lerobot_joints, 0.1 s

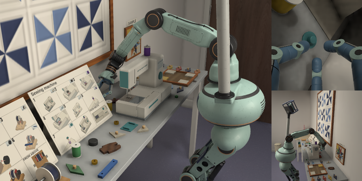R joints -1 60 74 64 54 -71, 599 190 59, 7 73 -68, 90 25 37, 27, tips 0 -22 147, 19 11 146, -19 11 147. Torso joints 285. Base. Camera -349 1621 817, 41 -82 -39, -89 -45 0
{"j1.pos": -0.6, "j2.pos": 60.4, "j3.pos": 74.2, "j4.pos": 64.0, "j5.pos": 54.2, "j6.pos": -70.9, "grip.pos": 19, "thumb_x.pos": 0.0, "thumb_y.pos": -21.6, "thumb_z.pos": 146.7, "index_x.pos": 18.7, "index_y.pos": 10.7, "index_z.pos": 146.4, "middle_x.pos": -18.6, "middle_y.pos": 11.0, "middle_z.pos": 146.8, "t1.pos": 284.9, "forward.pos": 0.0, "left.pos": 0.0, "turn_left.pos": 0.0}

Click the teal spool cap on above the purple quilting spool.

{"j1.pos": -2.6, "j2.pos": 63.2, "j3.pos": 72.0, "j4.pos": 65.3, "j5.pos": 52.7, "j6.pos": -70.7, "grip.pos": 20, "thumb_x.pos": 0.0, "thumb_y.pos": -21.7, "thumb_z.pos": 146.7, "index_x.pos": 18.7, "index_y.pos": 10.6, "index_z.pos": 146.9, "middle_x.pos": -18.9, "middle_y.pos": 11.3, "middle_z.pos": 146.9, "t1.pos": 284.9, "forward.pos": -0.2, "left.pos": -0.2, "turn_left.pos": 0.0}
